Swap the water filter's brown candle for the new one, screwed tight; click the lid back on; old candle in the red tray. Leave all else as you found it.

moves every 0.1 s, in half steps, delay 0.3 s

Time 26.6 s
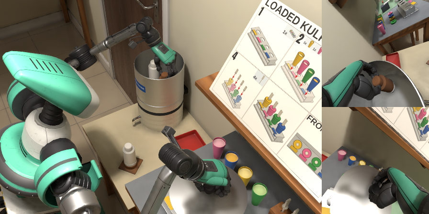C547 R528717377500600500594500533025t515526624i522566625m504567625r488561622l472563609e465731328 L499750529500600501413499550023t514470623i524431625m506432625r490460564l479461558e409744553

L502500501500384500500r500500497l500500498
L502500501500384500500e558470469
L502500501501386502500r500499497l500499498e559442465
L502500501501388502500e553416460
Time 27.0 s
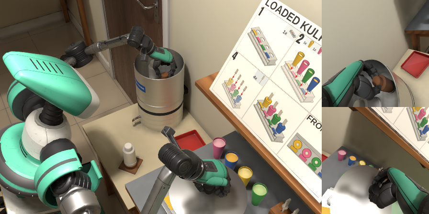C547 R528717377500600500594500533025t515526624i522566625m504567625r488561622l472563609e465731329 L499749528500600501404500474022t515470623i524432625m506433624r490460561l479460555e407742554

L502502501501388502500e543386453
L501502504501388502500t505469487m500513495r500499499l500499498e538364435
Re500500500 L500502506501386502500e538368414
L500500506501392502500e541396403
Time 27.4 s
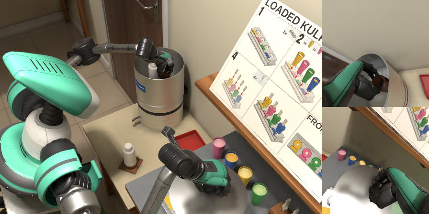C547 R528717377500600500594500533025t515526624i522566625m504567625r488561622l472563609e465731329 L499749528500600500450500413022t514470623i524433625m506434624r490459558l478460553e418731548

L498500507500406500500i498514496r500499499e538428408
Rt503525492i498487496 L498500507500440500500
L498498507500474500500e511488474
hold
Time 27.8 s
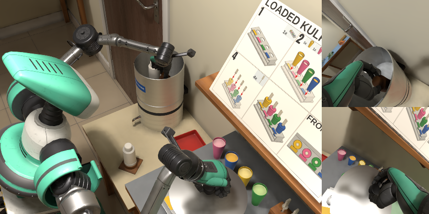C547 R528717377500600500595500533025t515526624i522566625m504567625r488561622l472563609e465731328 L499750527500600500524500403022t514470623i524433624m506433624r490459557l478459551e426707533

hold
hold
L499500502500500500500
hold
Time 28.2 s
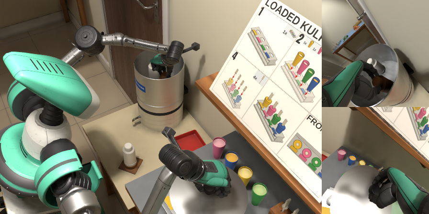C547 R528717377500600500594500533025t516526624i521566625m504566625r488561622l472563609e465731329 L500749528500600501548501412022t513471624i524434625m506434624r490458556l478459551e429702525

hold
Lt507468487r499499499
L497500505498502501500t505479493i498509498m500509497r500499500
L497500505499506502500t501495499i500502500m500502500r501500500
L498500507499518502500t500501500i500499500m500499500r500501500
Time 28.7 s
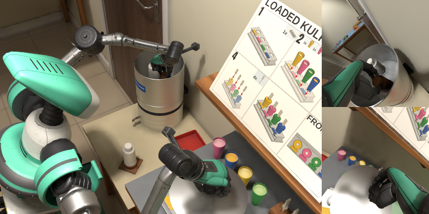C547 R528717377500600500594500533025t516526624i520566625m504566625r488561622l472563609e465731329 L500749528501600501548501412022t513471623i524434625m506434624r490458556l478459551e429702525

L498500507499536502500t500501500i500498500m500498500e474476512
L497502505498560501500i500497500m500497500
L496502501498586501500t500499499i500498500
L496500501498604501500i500501500m500499500
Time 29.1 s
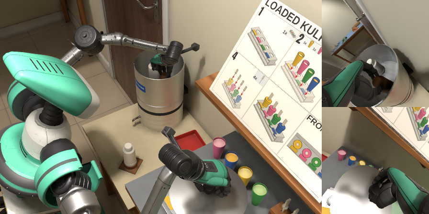C547 R528717377500600500594500533025t516526624i520566625m504566625r488561622l472563609e465731329 L500749528500600501543501410025t513474624i524433625m506434625r491458556l478459551e428702526

L496498501498612501500t498497499m500501500e418500571
Rt501525492 L498498501500614500500
L498498499500616500500t498496499
L498498499498616501500t499496499e424538561
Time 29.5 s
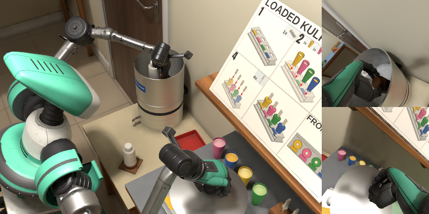C547 R528717377500600500594500533025t516526624i520566625m504566625r488561622l472563609e465731329 L500750529500600500491500400031t514477624i524431625m506431625r490458556l478459551e417698535

L498498501498614501500t499496500
L500498500498614501500t500497500
L500496500498616499500e470550533
L500496500498616499500
